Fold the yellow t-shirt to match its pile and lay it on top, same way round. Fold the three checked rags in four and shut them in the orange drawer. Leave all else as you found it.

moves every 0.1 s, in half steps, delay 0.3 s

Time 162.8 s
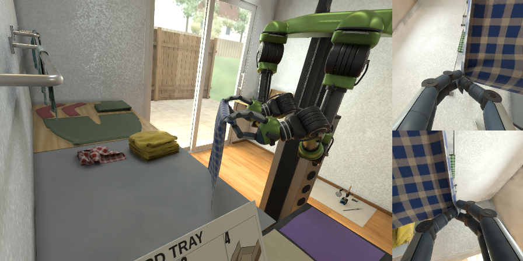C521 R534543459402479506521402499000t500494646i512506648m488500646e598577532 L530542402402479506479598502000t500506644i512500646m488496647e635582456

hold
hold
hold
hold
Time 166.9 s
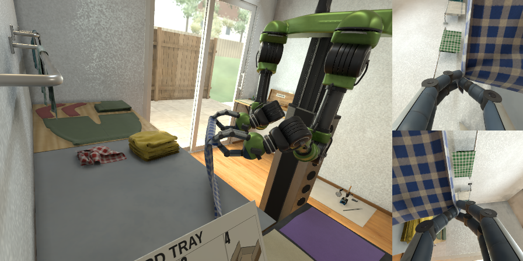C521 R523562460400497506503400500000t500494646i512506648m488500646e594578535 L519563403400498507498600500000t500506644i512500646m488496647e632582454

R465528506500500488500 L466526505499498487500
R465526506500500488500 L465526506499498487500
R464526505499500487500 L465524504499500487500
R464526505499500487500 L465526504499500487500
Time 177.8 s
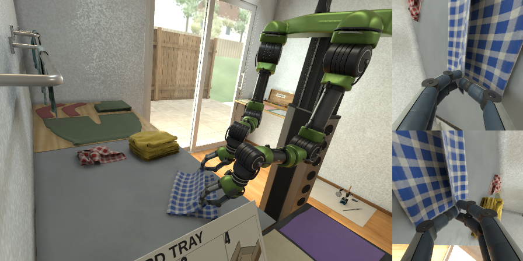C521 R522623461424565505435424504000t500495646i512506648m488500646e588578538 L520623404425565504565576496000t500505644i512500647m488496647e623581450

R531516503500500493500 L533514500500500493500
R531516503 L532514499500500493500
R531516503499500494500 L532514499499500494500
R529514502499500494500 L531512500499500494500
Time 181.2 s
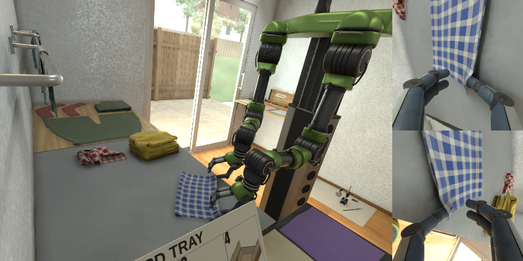C521 R533628461429571504429429505030t500476645i512523647m488523647e591579540 L532628403430571504571570496030t500524646i512477647m488477647e629582453

R529480502501500498500 L529478499
R522472502 L523472498
R516464505 L517466496498502499500
R509460508501500498500 L510460495
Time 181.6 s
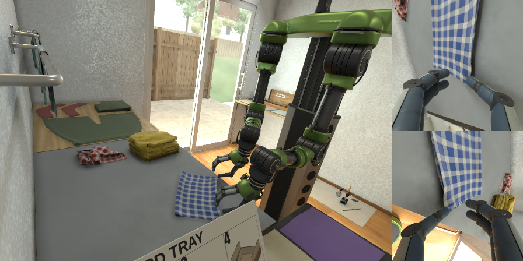C521 R538625461429571504429429505030t500476645i512523647m488523647e593580541 L537625403430571504571571496030t500524646i512477647m488477647e632582455

R508458510499500497500 L507456493499500497500
R508456510 L506456494
R508456510499500497500 L506454494499500497500
R508456510500500496500 L508456495499500497500
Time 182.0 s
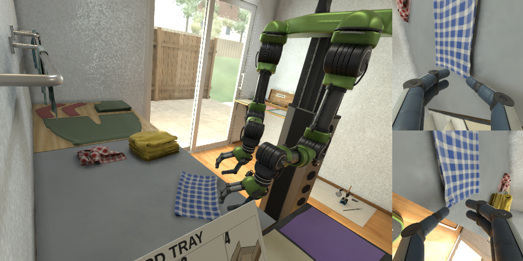C521 R541620461430571504429430504030t500476645i512523647m488523647e593580541 L540620402430571504571570495030t500524646i512477647m488477647e632582455

R508456510 L509456494499500497500
R508456510 L509456494500500496500
R508458510501502498500 L509456494
R508460510499502497500 L508458495499500497500
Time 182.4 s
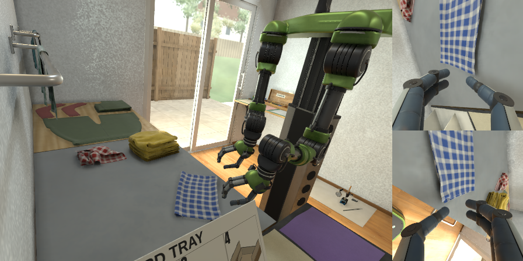C521 R542613463432573504427432504030t500476645i512523647m488523647e593580541 L541613401431573504572569495030t500524646i512477647m488477647e630582453

R507468507 L505468496
R504480505 L504480498
hold
hold
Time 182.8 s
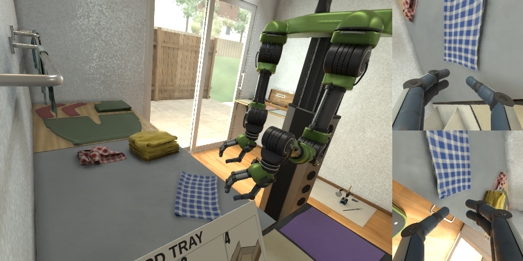C521 R543606464433574504426433505030t500476645i512523647m488523647e592579540 L542606400433574504574568495030t500524646i512477647m488477647e628582451

hold
hold
hold
L498498503
hold
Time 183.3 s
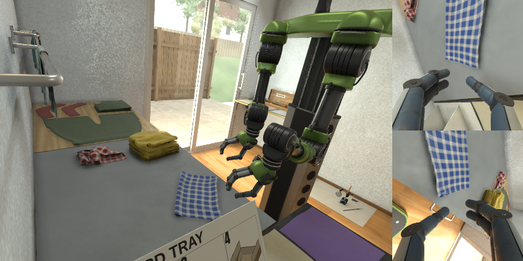C521 R544604464433574504426433505030t500476645i512523647m488523647e592579540 L542604399433574504574567495030t500524646i512477647m488477647e628581451

hold
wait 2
B496499503
B486495510
B473490520
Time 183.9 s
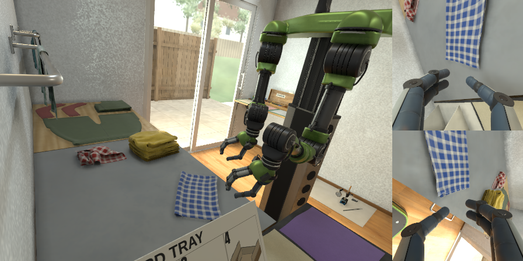C521 R544604464433574504426433505030t500476645i512523647m488523647e592579540 L542604399433574504574567495030t500524646i512477647m488477647e628581451

B461485530
B451481538
B444478543
B442477544
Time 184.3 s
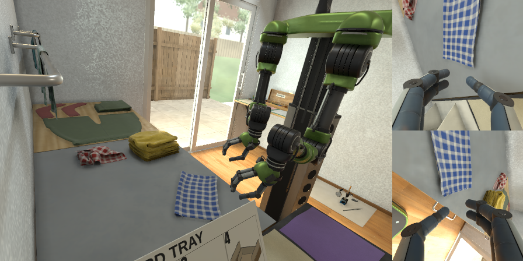C521 R551605465433575502425433502030t500476645i512523647m488523647e599579545 L552605400433574501574567498030t500524646i512477647m488477647e640582458

B443478544
B448480541
B455483535
B466487527
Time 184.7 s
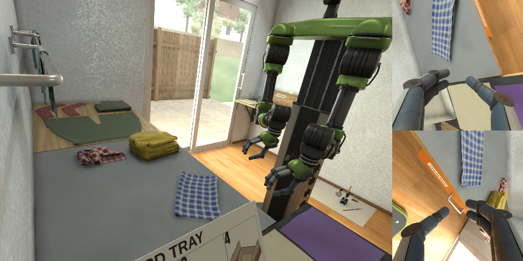C521 R578604473433574493426433493030t500476645i512523647m488523647e615579557 L587604409433574492573568507030t500524646i512477647m488477647e666581476

B478492517
hold
hold
hold
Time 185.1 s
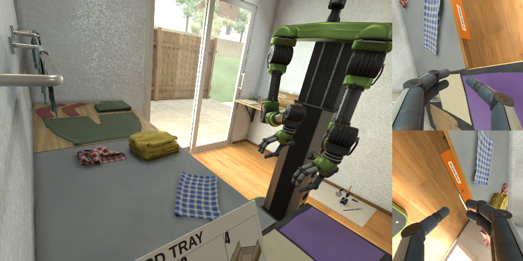C521 R597604480434574487427433486030t500476645i512523647m488523647e624579566 L612604417434574486572568514030t500524646i512477647m488477647e681581489

hold
hold
hold
hold
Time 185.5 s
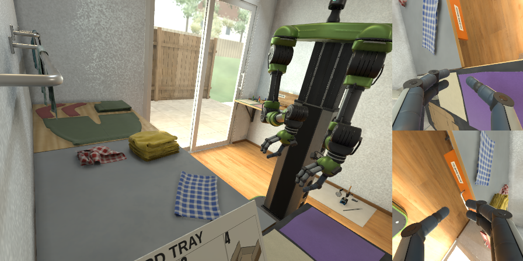C521 R596605479434574487427433485030t500476645i512523647m488523647e624579566 L612605416434574486573567515030t500524646i512477647m488477647e681581489

hold
hold
R478518519495494504500t500495500i500505500m500505500
R458534537493488507500
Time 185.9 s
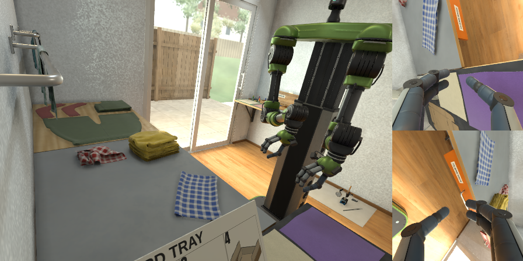C521 R597604480434574487427433485030t500476645i512523647m488523647e624579566 L612604417434574486572567515030t500524646i512477647m488477647e682581489

R442548555488482511500
R436550557488480511500
R436552557487480513500
R435552554487480513500
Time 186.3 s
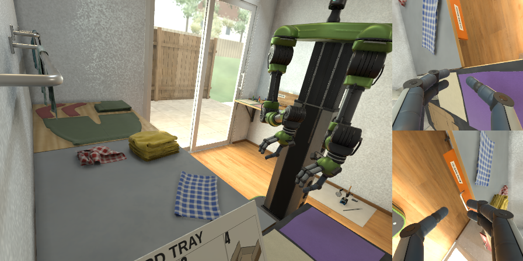C521 R593608483433572482429431484038t500472645i512527647m488527647e624581575 L612604417434574486572567515030t500524646i512477647m488477647e682581489

R435554554487480513500
R434552556487480513500
R434552556487480513500
R436552557487482513500
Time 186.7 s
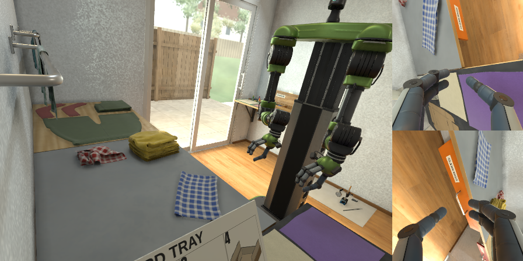C521 R582616492431566469436425481040t500471645i512528647m488528647e625583591 L612604417434574486572567515030t500524646i512477647m488477647e682581489

R436552557489482514500
R435554554489482514500
R436558542493484515500
R438564532495490516500
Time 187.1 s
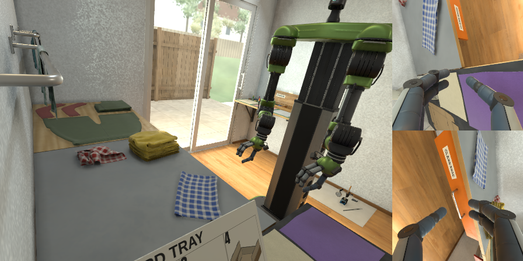C521 R571625500431558457444419480040t500471645i512528647m488528647e630582603 L612604417434574486572567515030t500524646i512477647m488477647e682581489

R438566520498494518500
R439570518500496519500
R437568517500494519500
R439568518500494519500
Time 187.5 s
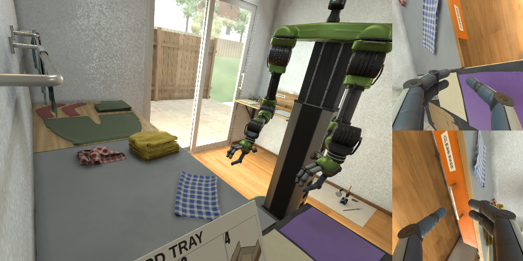C521 R560635507431550449453414480040t500471645i512528647m488528647e634581605 L612604417434574486572567515030t500524646i512477647m488477647e682581489

R437568517500494519500
R442564518501496517500
R459546512500498512500
hold
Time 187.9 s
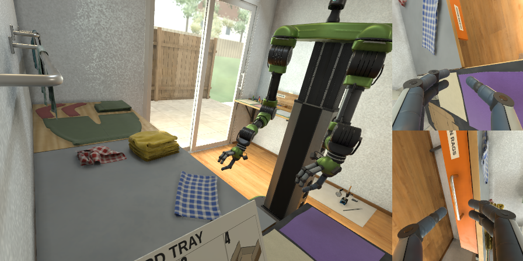C521 R549647509427543446463410478040t500471645i512528647m488528647e633582601 L612604417434574486572567515030t500524646i512477647m488477647e682581489

R493506503
hold
hold
hold
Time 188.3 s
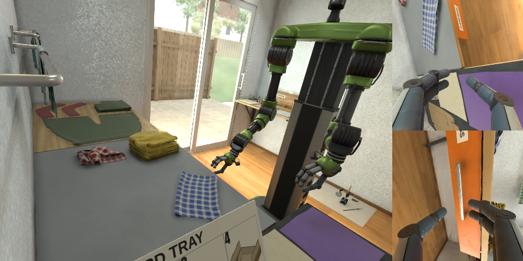C521 R542654511425538445469407478040t500471645i512528647m488528647e631582598 L612604417434574486572567515030t500524646i512477647m488477647e682581489

hold
hold
R500500500
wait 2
R502500501
hold
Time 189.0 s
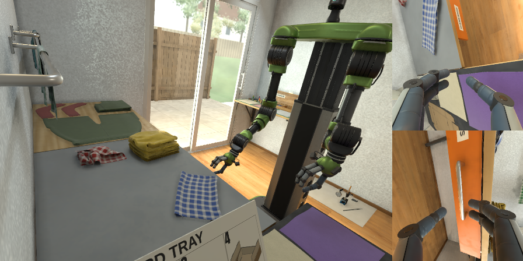C521 R542654511425538445469407478040t500471645i512528647m488528647e631582597 L612604417434574486572567515030t500524646i512477647m488477647e682581489

hold
R493502493
R483506482
R475508475
R472508473
R474508474
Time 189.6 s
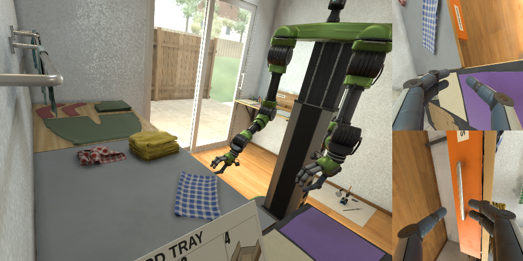C521 R541654510425538445469407478040t500471645i512528647m488528647e629582596 L612604417434574486572567515030t500524646i512477647m488477647e682581489

R474508474
R474508474500498500500
R474508474
R474508474
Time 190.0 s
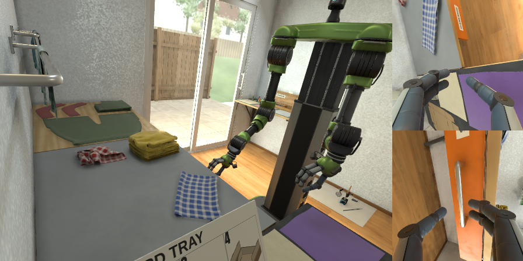C521 R537656506425538445469407478040t500471645i512528647m488528647e625583591 L612604417434574486572567515030t500524646i512477647m488477647e682581489

R475508475
R483504482
hold
R498500499
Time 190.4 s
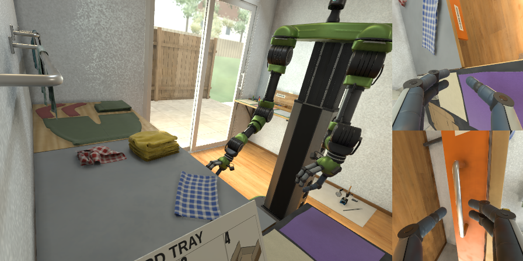C521 R532658501426537445470407478040t500471645i512528647m488528647e620582585 L612604417434574486572567515030t500524646i512477647m488477647e682581489

hold
hold
hold
Rt500505500i500495500m500495500
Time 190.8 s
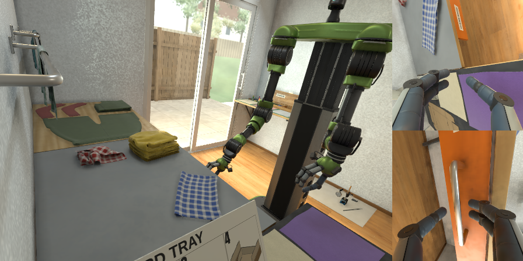C521 R530658499426538445470407478040t500471645i512528647m488528647e618582584 L612604417434574486572567515030t500524646i512477647m488477647e682581489

hold
Rt500505500i500495500m500495500
Rt500505500i500495500m500495500
Rt500505500i500495500m500495500
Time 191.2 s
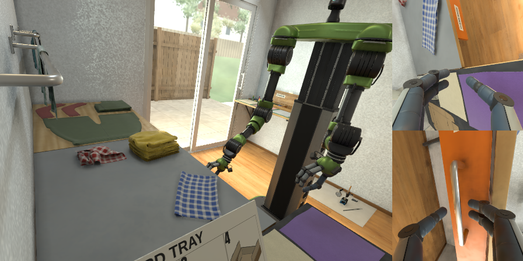C521 R530658499426538445470407478034t500474645i512525647m488525647e618582584 L612604417434574486572567515030t500524646i512477647m488477647e682581489

Rt500505500i500495500m500495500
Rt500505500i500495500m500495500
Rt500505500i500495500m500495500
Rt500505500i500495500m500495500
